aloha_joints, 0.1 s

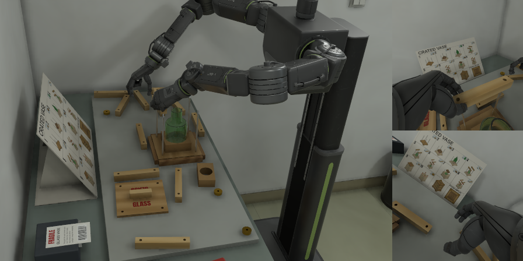R joints 98 58 -124 102 54 -33 71, 563 -260 990, 0 17 -99, 100 0 0, 53, tips 12 7 104, 20 72 105, 5 72 105, -9 34 55, -18 33 50. L joints 100 38 -113 113 47 -41 110, 528 16 1084, -2 -51 -86, -100 1 1, 17, tips 12 -23 104, 20 -52 105, 5 -53 105, -9 -36 47, -18 -35 43. Torso joints 830. Base. Camera 770 1274 1788, -24 -82 -53, -97 25 5
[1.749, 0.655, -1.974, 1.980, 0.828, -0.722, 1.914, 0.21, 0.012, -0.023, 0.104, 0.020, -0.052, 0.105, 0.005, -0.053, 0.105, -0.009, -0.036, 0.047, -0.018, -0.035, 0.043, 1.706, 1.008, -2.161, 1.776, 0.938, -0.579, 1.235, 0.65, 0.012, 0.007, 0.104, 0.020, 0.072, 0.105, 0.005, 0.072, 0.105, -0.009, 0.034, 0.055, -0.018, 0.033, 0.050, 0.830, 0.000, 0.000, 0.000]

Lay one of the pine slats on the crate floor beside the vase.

[1.737, 0.654, -1.972, 1.983, 0.810, -0.725, 1.925, 0.03, 0.014, -0.040, 0.099, 0.019, -0.043, 0.102, 0.004, -0.045, 0.102, -0.009, -0.036, 0.046, -0.018, -0.035, 0.043, 1.706, 1.008, -2.161, 1.776, 0.937, -0.579, 1.235, 0.66, 0.012, 0.007, 0.105, 0.020, 0.072, 0.105, 0.005, 0.072, 0.105, -0.009, 0.034, 0.056, -0.018, 0.033, 0.050, 0.830, 0.000, 0.000, 0.000]
